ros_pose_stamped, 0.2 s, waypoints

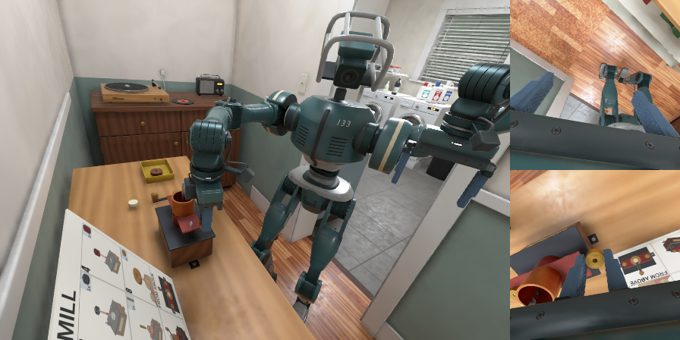R 609 -72 157, 0 -1 -100, 58 82 -1, 25. L 357 312 316, 0 0 -100, 0 -100 0, 110. Base. Camera 912 220 529, -76 -45 -47, -56 82 13
right_pose: {position: {x: 0.6093, y: -0.0725, z: 0.1569}, orientation: {x: 0.303, y: 0.953, z: -0.003, w: 0.000}}
right_gripper: {position: 0.0247}
left_pose: {position: {x: 0.3570, y: 0.3119, z: 0.3161}, orientation: {x: 1.000, y: 0.000, z: 0.000, w: 0.000}}
left_gripper: {position: 0.1100}
base: {forward: 0.0000, left: 0.0000, turn_left: 0.000}

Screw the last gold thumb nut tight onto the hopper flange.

right_pose: {position: {x: 0.6156, y: -0.0943, z: 0.1649}, orientation: {x: 0.085, y: 0.996, z: -0.008, w: 0.001}}
right_gripper: {position: 0.0001}
left_pose: {position: {x: 0.3570, y: 0.3121, z: 0.3161}, orientation: {x: 1.000, y: 0.000, z: 0.000, w: 0.000}}
base: {forward: -0.0001, left: -0.0001, turn_left: 0.000}
